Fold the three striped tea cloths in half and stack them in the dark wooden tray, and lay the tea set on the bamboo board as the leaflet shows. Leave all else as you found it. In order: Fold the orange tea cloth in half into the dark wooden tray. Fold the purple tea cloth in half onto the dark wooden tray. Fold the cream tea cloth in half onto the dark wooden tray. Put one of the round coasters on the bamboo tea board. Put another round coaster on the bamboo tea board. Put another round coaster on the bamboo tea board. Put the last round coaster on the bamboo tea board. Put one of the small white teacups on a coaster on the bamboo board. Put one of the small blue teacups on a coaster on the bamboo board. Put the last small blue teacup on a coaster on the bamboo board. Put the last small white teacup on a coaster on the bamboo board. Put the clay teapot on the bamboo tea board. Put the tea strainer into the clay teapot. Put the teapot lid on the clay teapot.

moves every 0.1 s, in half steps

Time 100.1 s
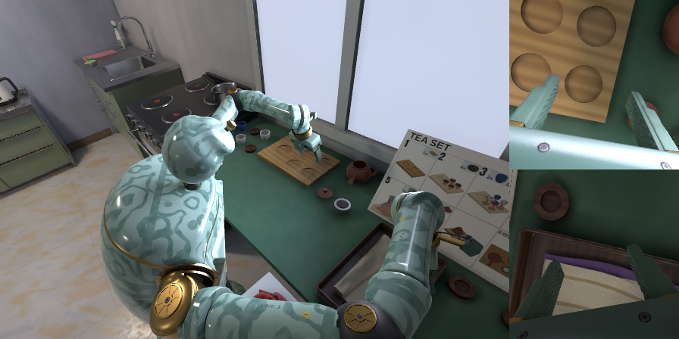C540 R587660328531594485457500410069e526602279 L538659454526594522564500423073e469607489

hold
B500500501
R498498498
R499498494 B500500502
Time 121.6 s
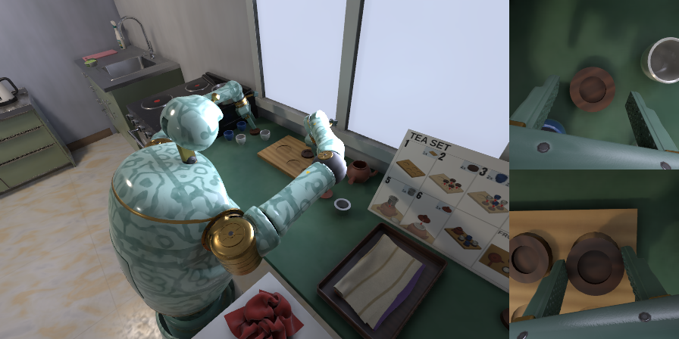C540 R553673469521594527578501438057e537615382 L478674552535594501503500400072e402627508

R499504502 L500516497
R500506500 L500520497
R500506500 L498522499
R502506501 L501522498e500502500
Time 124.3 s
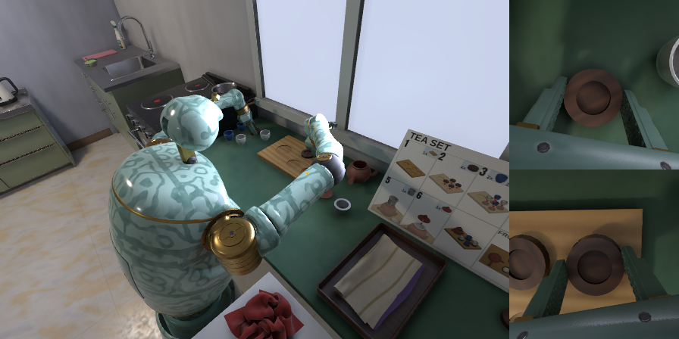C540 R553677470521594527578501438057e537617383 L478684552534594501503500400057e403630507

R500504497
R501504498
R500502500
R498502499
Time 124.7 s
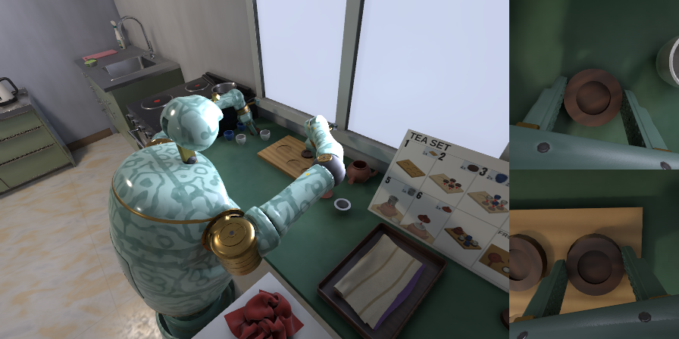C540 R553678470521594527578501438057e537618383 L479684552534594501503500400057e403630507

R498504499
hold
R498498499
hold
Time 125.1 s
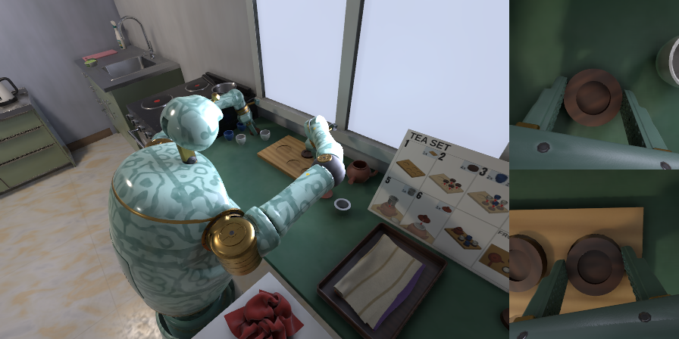C540 R553678470521594527578501438057e537618383 L479684552534594501503500400057e403630507

hold
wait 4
R502498501
hold
R502498501
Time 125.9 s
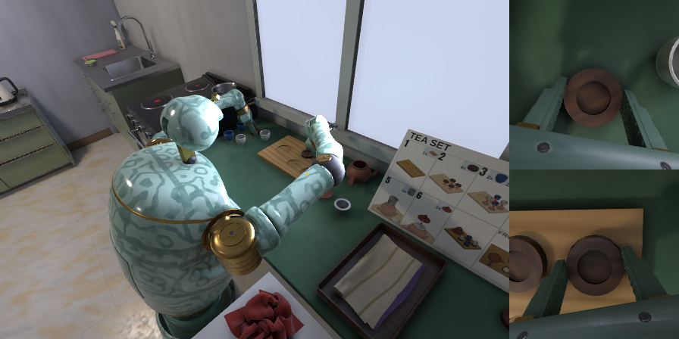C540 R553678470521594527578501438057e536618383 L479684552534594501503500400057e403630507

hold
R500500500
R498502499
R498504499
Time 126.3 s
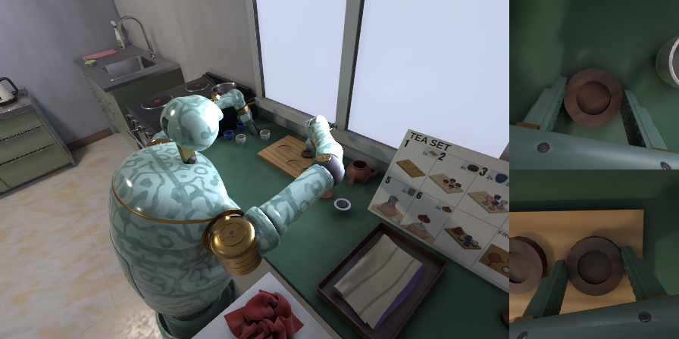C540 R553679470521594527578501438057e536618383 L479684552534594501503500400057e403630507

R498504499
R500504500
hold
R500498500
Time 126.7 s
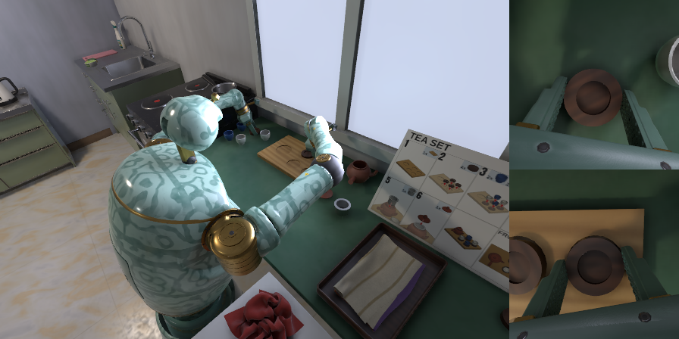C540 R553679470521594527578500438057e536618383 L478684552534594501503500400057e403630507

R500498500500500500500
hold
hold
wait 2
R498498499500500500511
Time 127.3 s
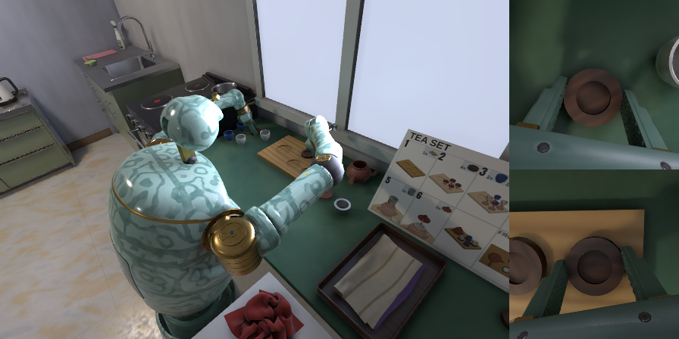C540 R553679470521594527578500438057e536618383 L479684552534594501503500400057e403630507

hold
hold
hold
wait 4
R498490499 L498490499
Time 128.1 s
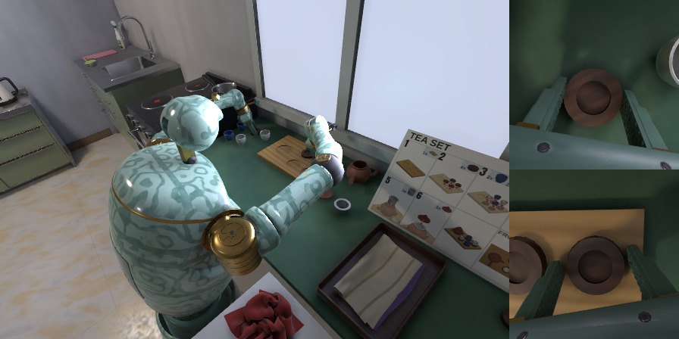C540 R553679470521594527578500438068e536618383 L479684552534594501503500400057e403630507

R498480499 L498478499
R497464495 L498464499
R493452489501500498500 L498454499
R487450474501506498500 L501450496
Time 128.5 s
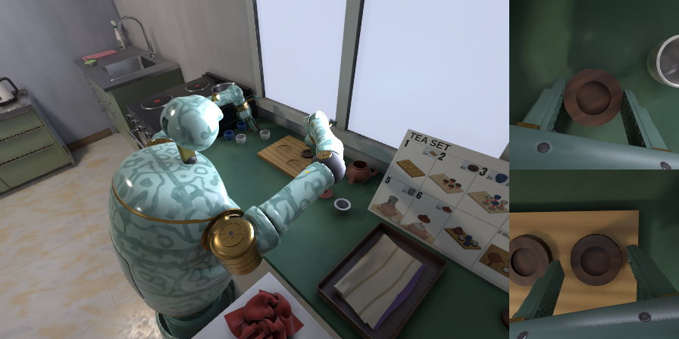C540 R552672469521594527578500438068e537614382 L478678552535594501503500400057e402628508

R485454455500514500503 L503450490
R481460428499518502500 L504454483500498500500
R479464408499518502500 L505460478
R483472397500518500500 L507468475500496500500
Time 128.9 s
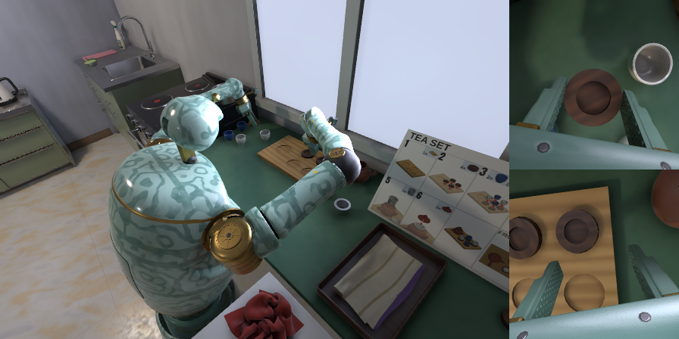C540 R549664456525594525571500429071e543605370 L479668549535594502505500400057e402624508

R490480394500518500500 L509478473
R499490402499520502500 L510488472500496500500
R509496409497520503500 L510496472499496502500
R513498413499520502500 L511498470499496502500
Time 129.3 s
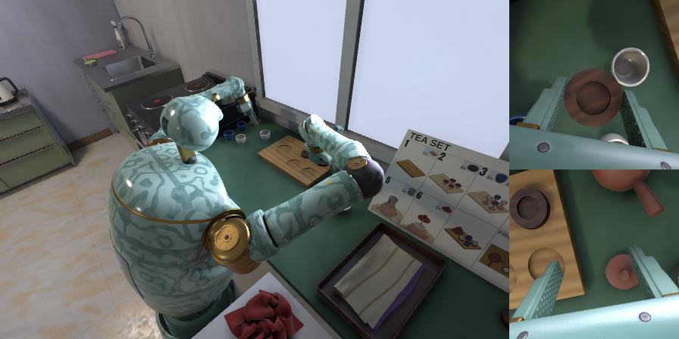C540 R549661435528594521560500420071e549600353 L482665543534594503508500400057e401623508

R516498410499520502500 L514498470500496500500
R520500405499520502500 L515498466500496500500
R523500405499520502500 L516498464500496500500
R525500405499520502500 L519496464500496500500
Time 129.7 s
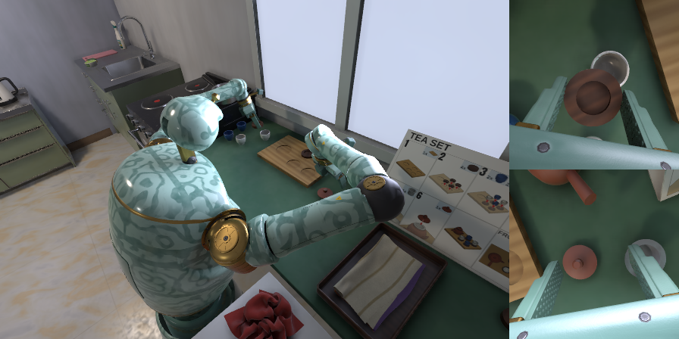C540 R553661416530594517548501413071e551599336 L485665537534594504511500401057e401623508

R528498405499520502500 L519496464498496499500
R531498404497520500500 L519498461498496499500
R535500405498520499500 L520498459500496500500
R537500406498520499500 L520498459500496500500e510490500
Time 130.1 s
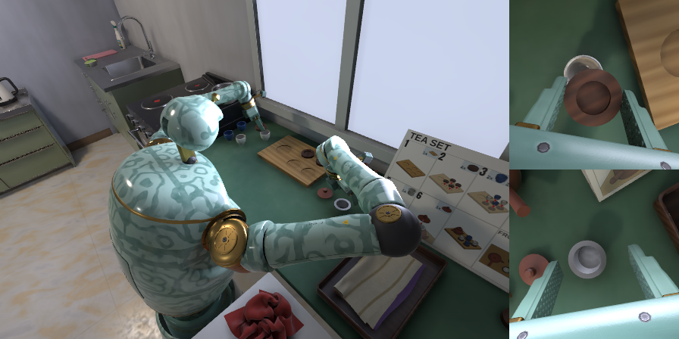C540 R560660397533594513536501407071e550601318 L490665529534594505514500401057e402623508

R540500406499520502500 L521498458500496500500
R542500410499520502500 L521498458500496500500
R546500414498520499500 L521498458499496502500
R549500416498520499500 L520500459499496502500
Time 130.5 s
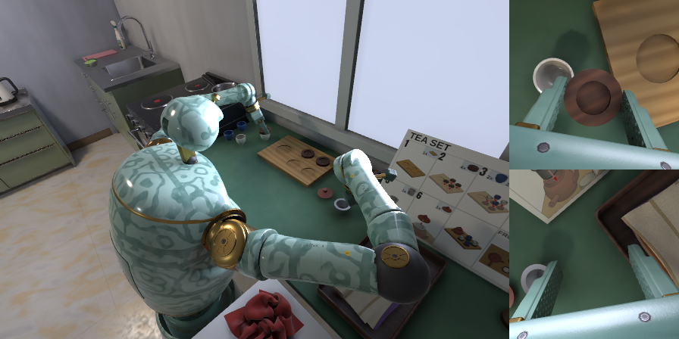C540 R569660378534594508522501402071e546605301 L494665520534594506518500402057e405621508

R551502421497518500500 L520500459500494500500
R553502422499514502500 L521500458500494500500
R556502422498512499500 L521500458500494500500
R557502420498514499500 L522500456500494500500
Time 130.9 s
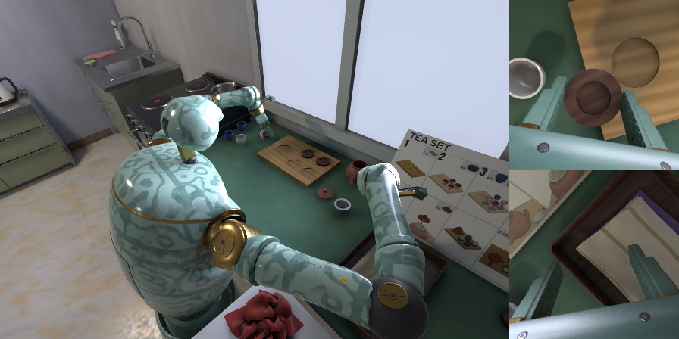C540 R581661362534594505512501401071e541611290 L499665511533594508522500402057e410620507

R558502421498514499500 L522500456500494500500
R560504422498514499500 L524500455500494500500
R559504424498512499500 L524502455500494500500
R560506425500512500500 L525504453500494500500
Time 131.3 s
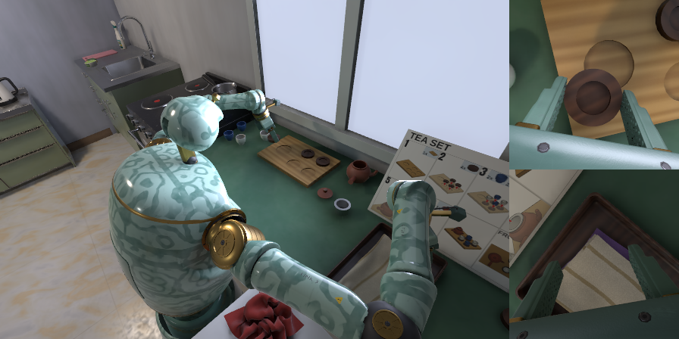C540 R593662346534594501502501400071e537616283 L504665502533594509526500404057e416619507

R562506427498514499500 L525504453500494500500
R561506428498514499500 L525502453500496500500
R561506428498512499500 L525502453500494500500
R561508431498512499500 L525504453500494500500
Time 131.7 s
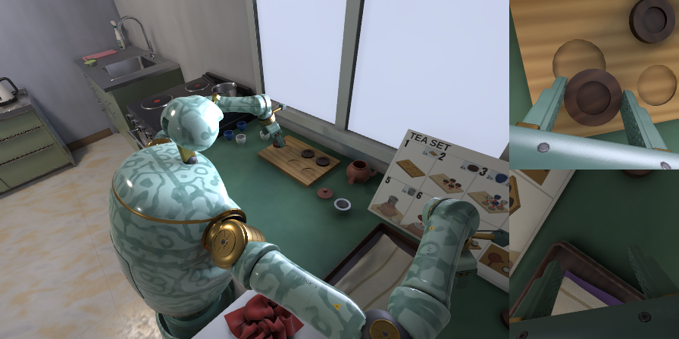C540 R606663331534594498493500400071e536618281 L510666492532594511531500405057e423618505

R561508434498514499500e509492508 L526506452500494500500
R562512439498512499500e512488514 L528508453498494499500
R562516442498510499500 L528510453498494499500
R564526449498508499500 L528516453500496500500
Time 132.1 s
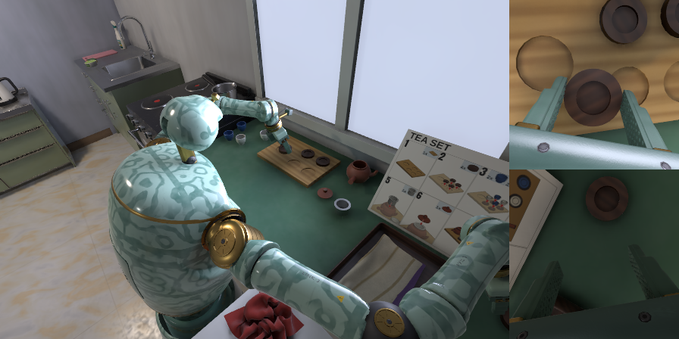C540 R620666318533594495484500401071e538616285 L516668482532594512535500406057e432617502

R566530456500508497500 L526518454500496500500
R557530464500506497500 L523518459500496500500
R547526474500504497500 L518516468500496500500
R534518484 L512512479
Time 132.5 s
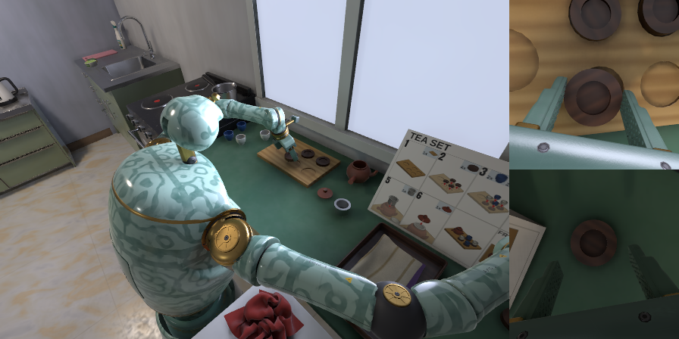C540 R632673310533594493480500402071e544616293 L522672474531594513538500407057e440618499

R520510491498502499500 L506506487
R508504496 L501502493
R503500500 L500500497
hold
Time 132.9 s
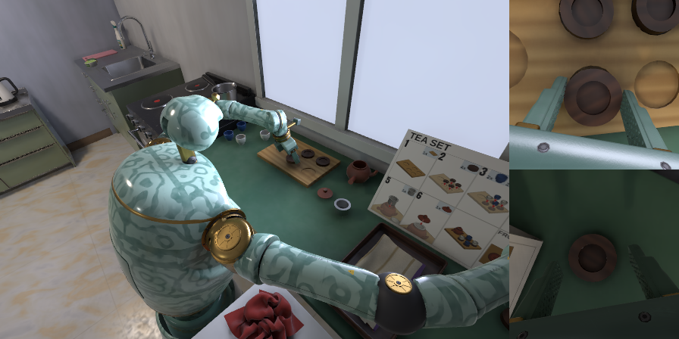C540 R635675309534594493479500402071e546617296 L523674472532594513538500408057e442618498

L500498500500498500500
hold
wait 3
L497498500
hold
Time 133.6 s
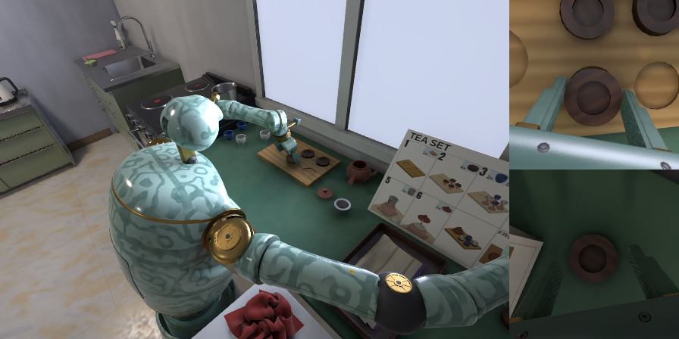C540 R635675309534594493479500402071e546617296 L523673472531594513539500408057e442618498

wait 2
R500500500 L498500499
R500504500500502500500 L498502499
R500510500 L498506499
R502516501500504500500 L500508500
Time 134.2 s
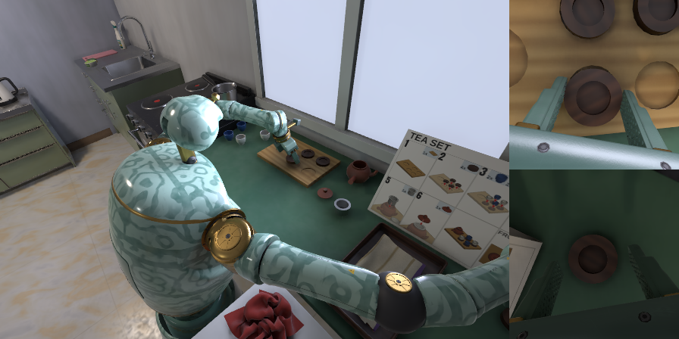C540 R635676309534594492478500402071e546618297 L522674472531594513539500408057e442619498

R504518501 L500510500
R503520500502504501500 L501510498
R502518501503504500500 L500510497
R502516501501504498500 L498508499
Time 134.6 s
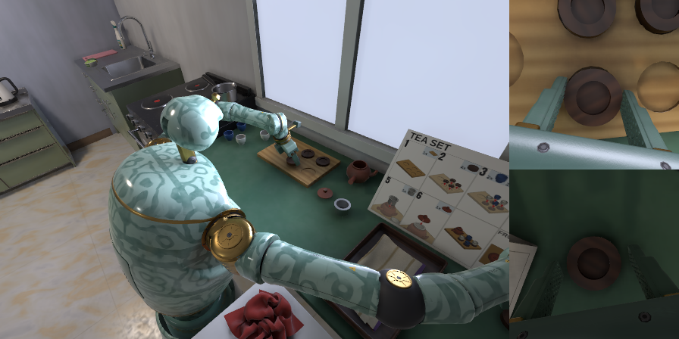C540 R636680309533594492475500403071e547619299 L523677472531594513539500408057e442620498

R502512501 L498506499
R500508500500502500500 L498504499
R500502500
hold
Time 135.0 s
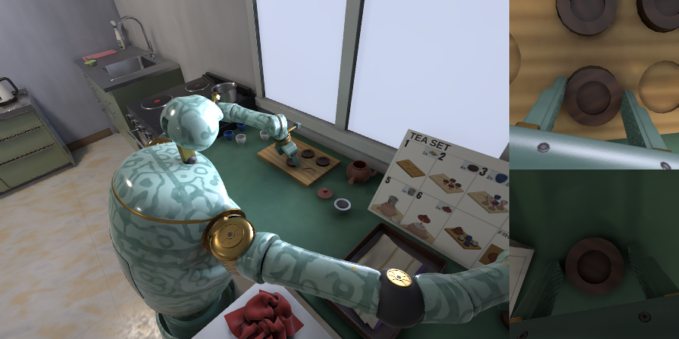C540 R636683310533594492474501404071e548620299 L523678472531594513539500408057e442621498

hold
R498498499500500500489
hold
hold
hold
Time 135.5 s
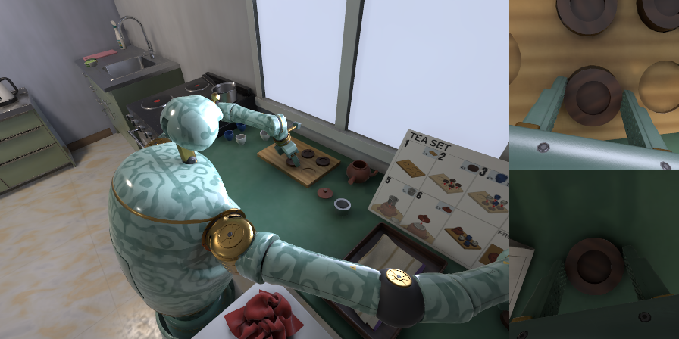C540 R636682310533594492474501404060e548620299 L523678472531594513539500408057e442621498

R500498500500500500490
hold
hold
hold
R498498499500500500490
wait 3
L500500500
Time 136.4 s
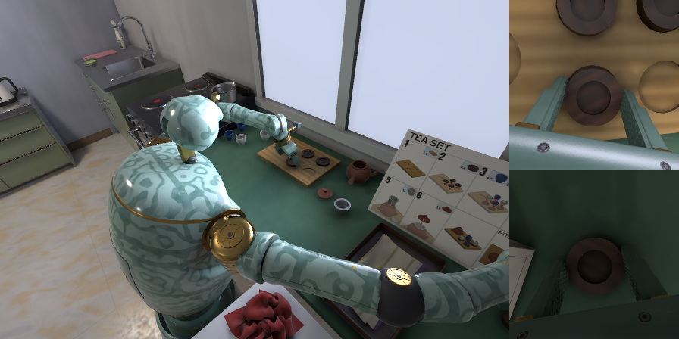C540 R636682310533594492474501404058e548620300 L523678472531594513539500408057e442621498

L500502500
L498504499
L498504499
L498504499
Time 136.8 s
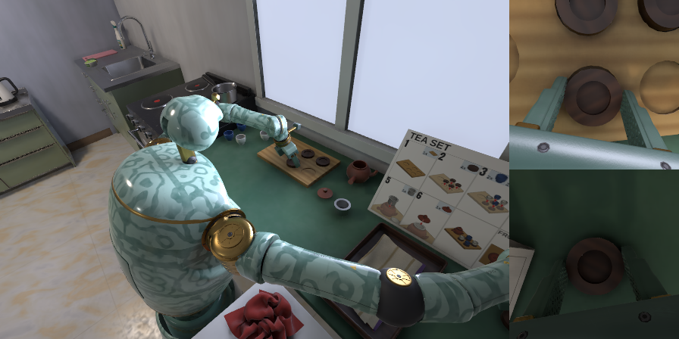C540 R636682310533594492474501404058e548620300 L523679472531594513539500408057e442621498

L500504500
L500504500
L498504499
L498504499
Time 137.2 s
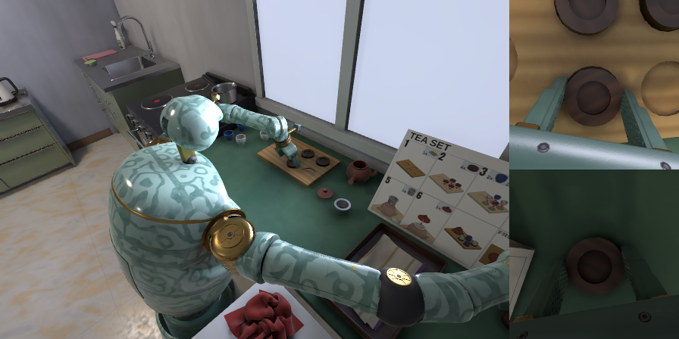C540 R636682310533594492474501404058e548620300 L523680472531594514539500408057e442622498

L498504499
L498498499
hold
hold
hold
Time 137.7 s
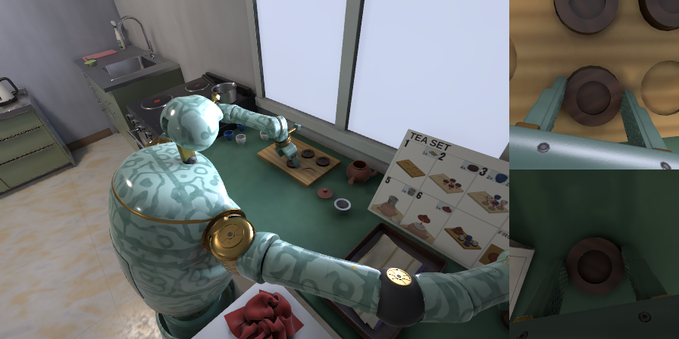C540 R636682310533594492474501404058e548620300 L523680472531594513539500408057e442622498

hold
hold
L499498502500500500511
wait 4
L498500499
hold
hold
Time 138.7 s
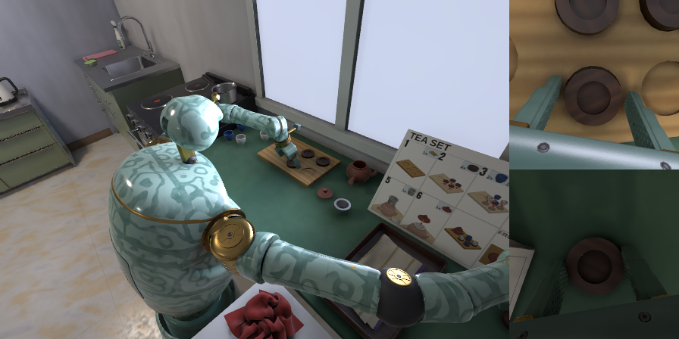C540 R636682310533594492474501404058e548620300 L523680472531594513539500408068e442622498

R498490499 L498492499
R498478499 L497482497
R498462499 L494468498
R496452502498500499500 L492458501
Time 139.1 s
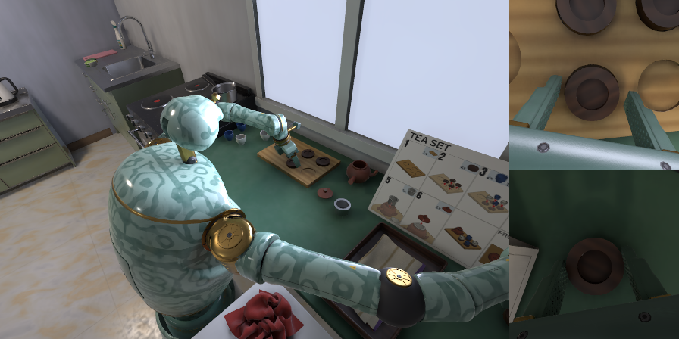C540 R636678309533594492474501404058e547619299 L522676472531594513539500408068e442620498

R483448512498496499500 L487456513500498500500
R464450522500492500500 L481458531501496498500
R439454538502490501500 L468464549500494500500
R422460552502488501500 L461468561500492500500
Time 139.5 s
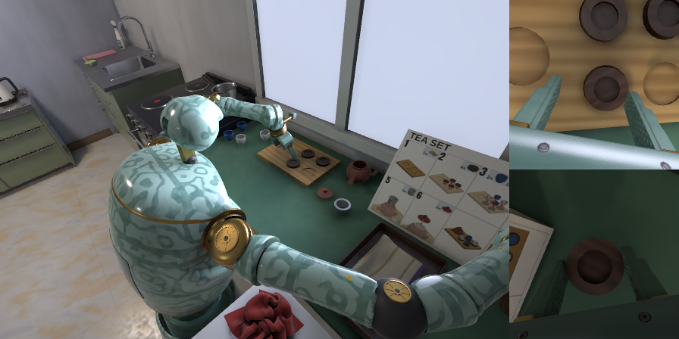C540 R629668314534594493478500402058e543615291 L518668478531594514541500409068e436615500

R418472560500488500500 L463478562500492500500
R424484562500488503500 L468486556500494500500
R430492564500486503500 L473492550500496500500
R433494564500484503500 L475494544500496500500
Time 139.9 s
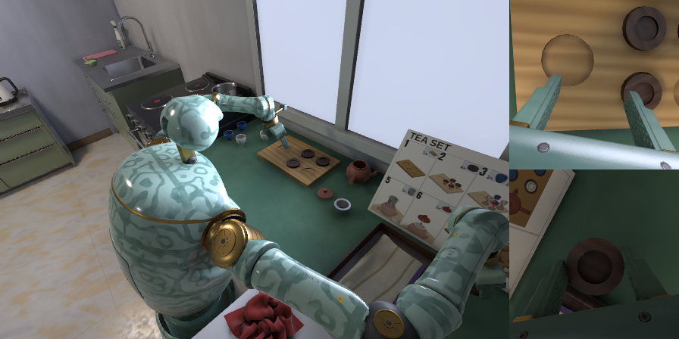C540 R613663326535594495487500401058e537616283 L511664490531594516545500411068e426615504

R432494566502484501500 L477496541500496500500
R433496567502484501500 L479496539500496500500
R434496570502482501500 L479498539500496500500
R432496571500482503500 L480498538500494500500
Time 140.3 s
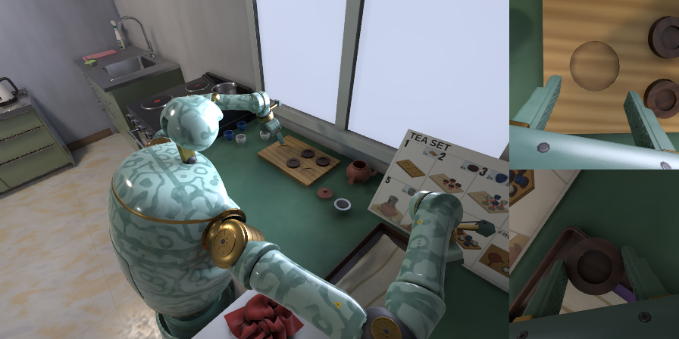C540 R599662340535594500499500400058e536617282 L506664498530594516548500412068e420616506

R432496571500484503500e510484510 L481496536
R434498573502484501500e513480518 L484496533500496500497
R435498574502484501500e514480524 L484496533500496500500
R437500575502484501500e518482532 L484500533500496500500
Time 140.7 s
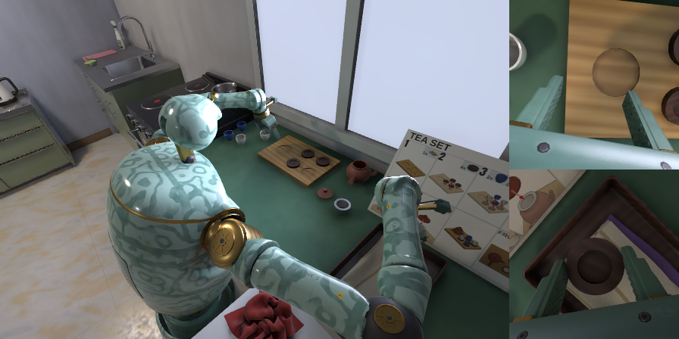C540 R585662355535594504511500401058e539613286 L503663506530594517551499414065e416616506

R438498576502484501500e521476538 L486498533500496500500
R440498578502482501500 L486498530501496498500
R443498577502482501500 L487496528503496500500
R443500577500482503500 L486498527500496500500
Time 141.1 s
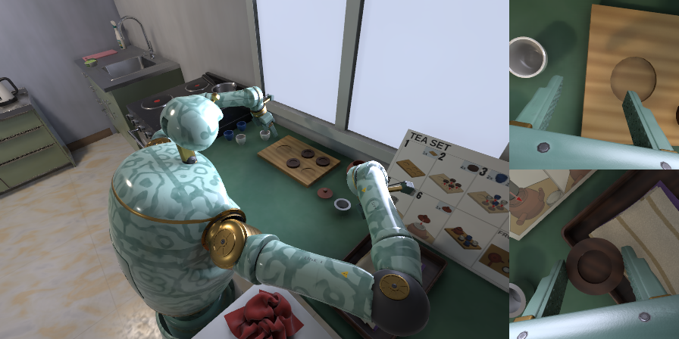C540 R573662371534594508523500403058e543608295 L500663513529594518553500415065e412617507

R448500581500482500500 L489498527500496500500
R448500581500480500500 L487500526
R449500582502478501500 L487500526500496500500
R452500585502478501500 L487500526
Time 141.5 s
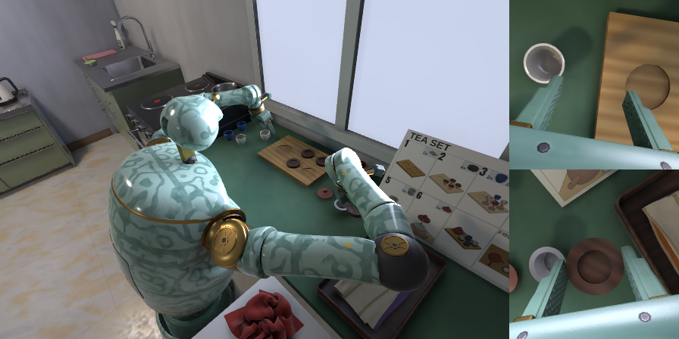C540 R562662388532594512536499407058e549604309 L497663518529594519555500417065e410618507

R455502584502480501500 L488500524500498500500
R455502584502480501500 L490500522500498500500
R455502587502480501500 L491498521500496500500
R457502586502478501500 L489500520
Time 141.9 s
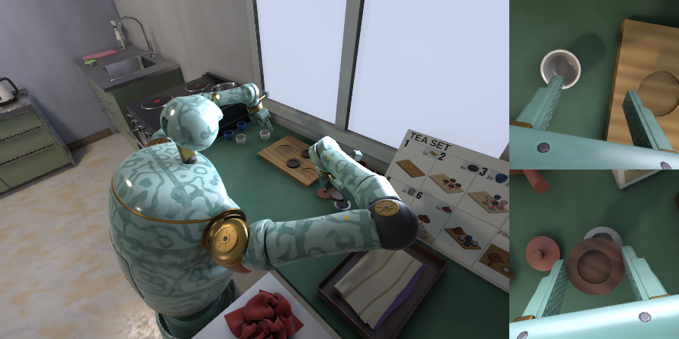C540 R552663406530594516549499413058e551601326 L495664523528594519557499418065e408618507

R458504587500478500500 L489500520501496498500
R461504587501480498500 L492500519
R462504585503480500500 L493500518500498500500
R463504584502480501500 L493502515500498500500
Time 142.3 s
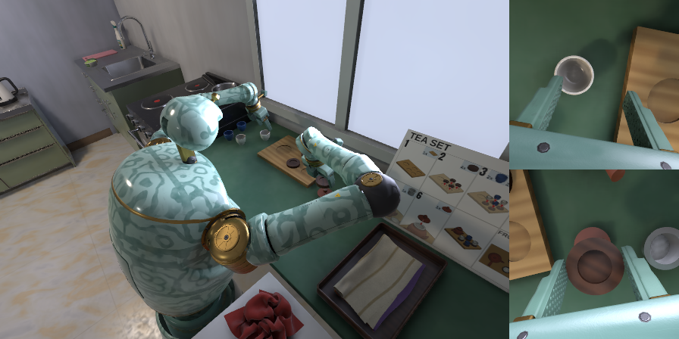C540 R544664424527594521562499422058e551601344 L493664527528594520559499419065e407619507

R466508583502482501500 L493502515
R471512584501484498500 L495504516500496500500
R476522584501484498500 L496508515
R482528580503486500500 L497512510
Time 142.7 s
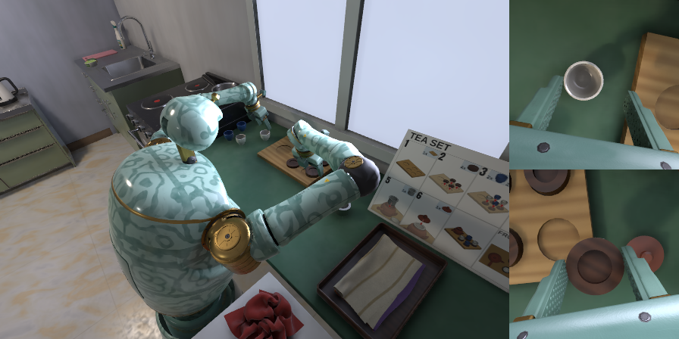C540 R537667442524594524571499430058e547603360 L492665531528594520560499420065e407620507

R489530568502490501500 L497510507
R492526555501492498500 L498508506
R495518537501494498500 L499504504500498500500
R497510523 L499502502
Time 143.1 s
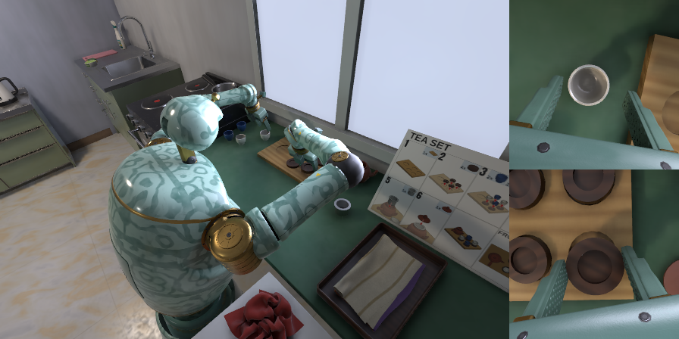C540 R535672454523594525576500435058e543608371 L492668532528594520561499421065e407621507

R500502510502498501500
L498500499
hold
hold
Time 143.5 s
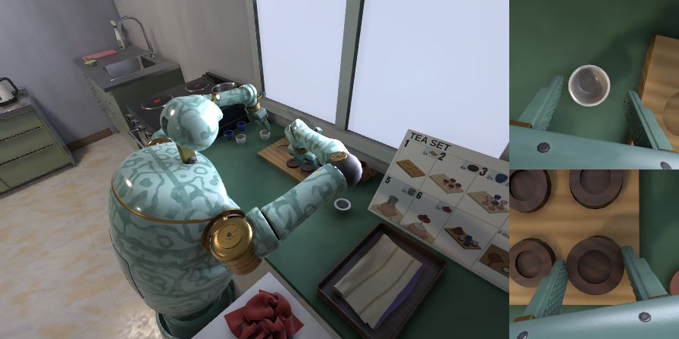C540 R535673455522594526576500435058e543609372 L492668533527594520561499421065e407621507

R498500499 L500502500
R498502499 L500504500
R500504500 L500510500
R501506498 L500516503503500500500
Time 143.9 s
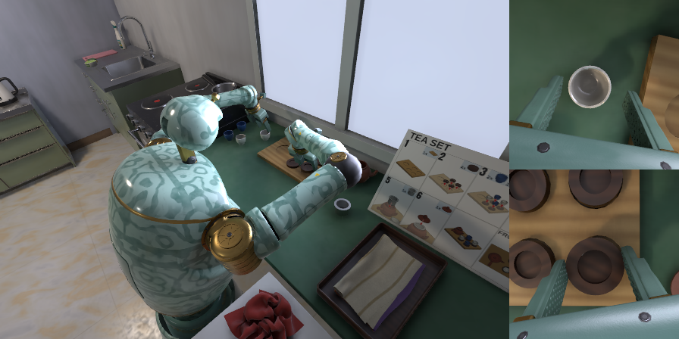C540 R535674455522594526576500435058e543609372 L492670533527594521561500421065e407621507

R500508497 L500520503
R500508497 L500520503
R500508497 L500522503
R500508497 L502522504
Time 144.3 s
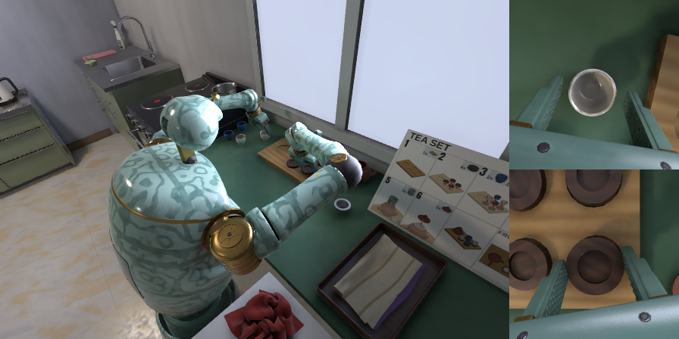C540 R535676455522594526576500435058e543610372 L492675534527594521561500421065e407623508

R498508499 L502520504
R500506500 L502518501
L500512500
R500502497 L500506500
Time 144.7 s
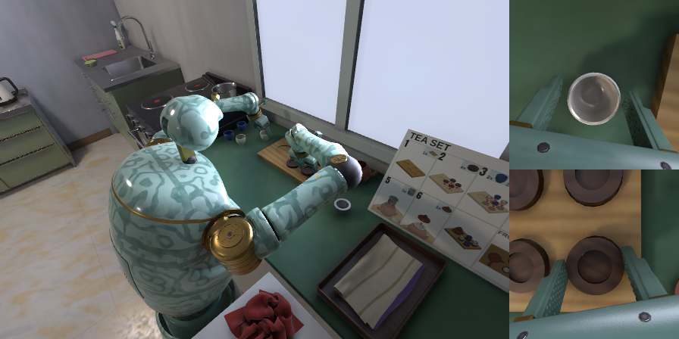C540 R535677455522594526576500435058e543611372 L493678534527594521561500421065e407625507

hold
hold
R500498500
L498500499500500500493
hold
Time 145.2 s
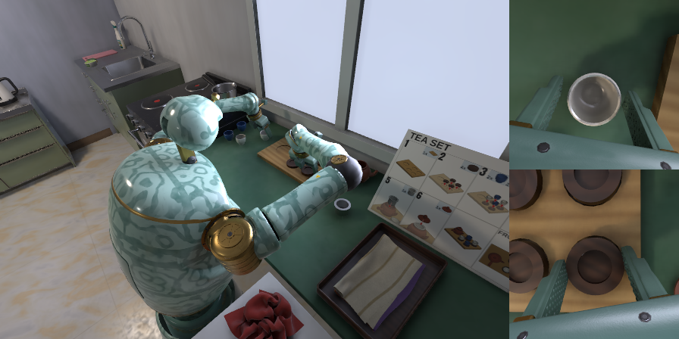C540 R535677455522594526576500435058e543611372 L493679534527594521561500421058e408625507

hold
hold
L500498500500500500493
hold
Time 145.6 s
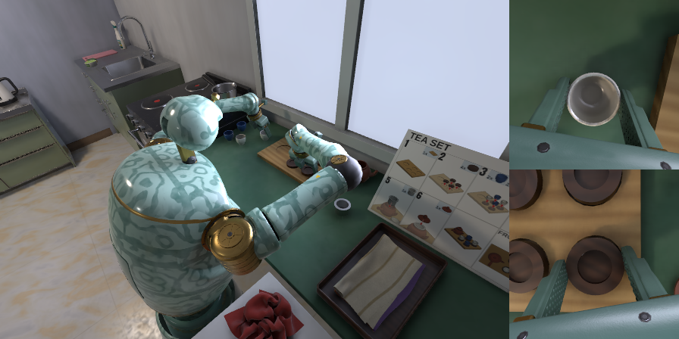C540 R535677455522594526576500435058e543611372 L493679534527594521561500421052e408625507

hold
L498498499
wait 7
R498498499
hold
hold
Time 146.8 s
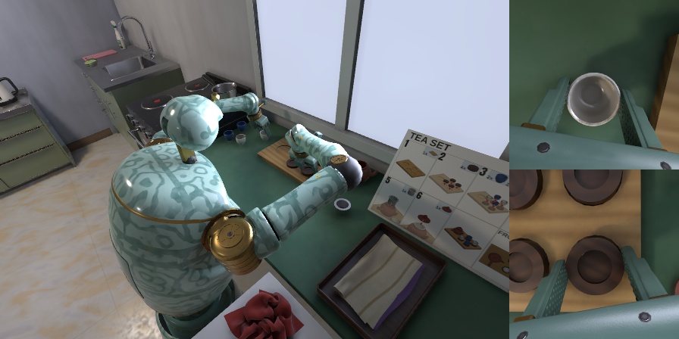C540 R535677455522594526576500435058e543611372 L493679534527594521561500421052e408625507

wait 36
L498498499500500500492
hold
hold
L500498500500500500504
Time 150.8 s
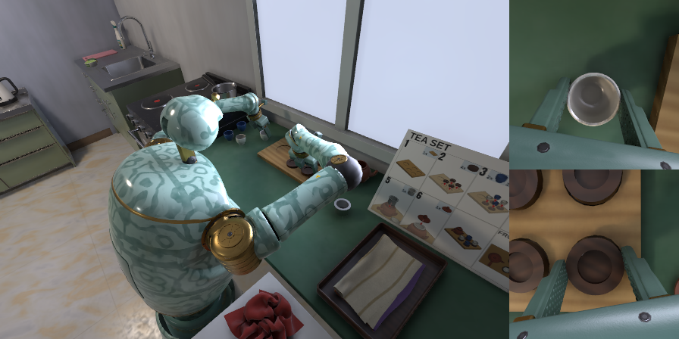C540 R535677455522594526576500435058e543611372 L493679534527594521561500421051e408625507

hold
hold
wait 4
R498502499
R498504499
